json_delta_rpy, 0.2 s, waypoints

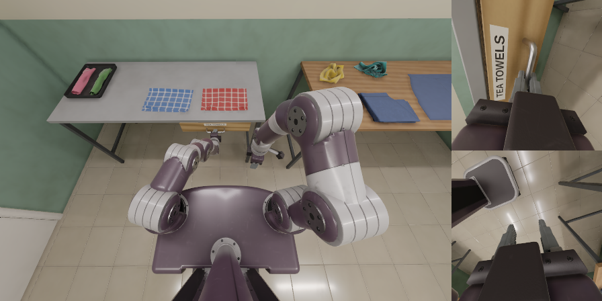R 303 -137 943, 1 0 -100, 98 -18 1, 50. L 643 76 700, 91 0 -42, -42 0 -91, 12. Base. Head 0 62. Camera 7 -1 1613, 47 0 -88, 0 -100 0

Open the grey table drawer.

{"right": {"position": {"x": -0.4, "y": 0.7, "z": 0.4}}, "left": {"position": {"x": 0.8, "y": -0.3, "z": 1.8}, "rotation": {"roll": 0.3, "pitch": -0.4, "yaw": 0.0}, "grip": 0.00}, "base": {"forward": 0.1, "left": 0.0, "turn_left": 0.0}}
